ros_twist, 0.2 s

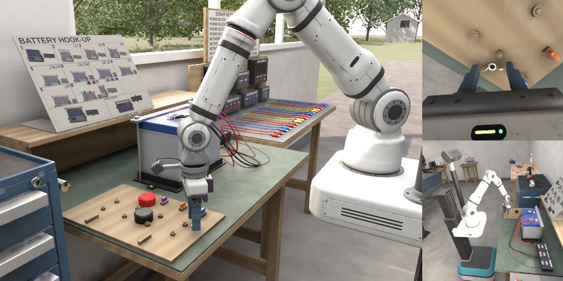R 404 346 33, 0 0 -100, 69 -73 0, 48. Base. Camera -48 1008 487, 50 -82 -30, -85 -52 1

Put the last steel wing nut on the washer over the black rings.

twist: {linear: {x: 0.000, y: 0.000, z: 0.000}, angular: {x: 0.00, y: 0.00, z: 0.02}}
gripper: {position: 0.048}
cmd_vel: {linear: {x: 0.000, y: 0.000}, angular: {z: 0.00}}
